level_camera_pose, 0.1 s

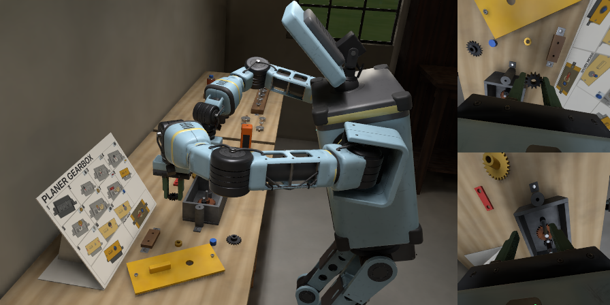R -56 692 1288, -1 100 0, 97 1 -22, 62. L -141 673 1073, -1 100 0, -98 0 18, 33. Base. Camera 815, 2 44 90, 100 -4 0
R486673572499600500597501478062 L465668518499600500402500518033 B500500500

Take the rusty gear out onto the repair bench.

R488670561499600500598501481062 L460667510499600499402500518000
